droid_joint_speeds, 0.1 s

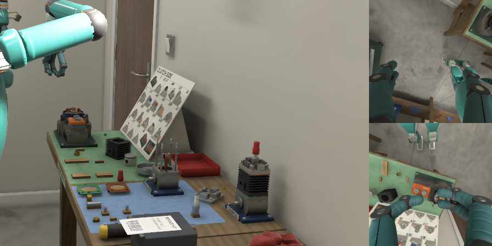R joints 110 29 -69 94 106 -95 0, 367 59 241, 0 0 -100, 0 100 0, 24, tips 0 -21 129, 12 20 130, -12 20 130. L joints 19 125 2 111 -53 90 -66, 308 407 303, 0 0 -100, 0 -100 0, 126, tips 0 75 145, 12 -74 147, -12 -74 147. Torso joints 487. Base. Camera -515 -1712 544, 63 75 -22, 77 -63 6

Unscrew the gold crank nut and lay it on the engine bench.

[-0.05, -0.12, -0.08, -0.23, -0.12, 0.05, -0.06, 0.80, 0.000, 0.000, 0.000, 0.000, 0.000, 0.000, 0.000, 0.000, 0.000, 0.01, 0.00, -0.01, 0.00, 0.00, 0.00, 0.00, 0.00, 0.000, 0.000, 0.000, 0.000, 0.000, 0.000, 0.000, 0.000, 0.000, 0.000, 0.000, 0.000, 0.00]
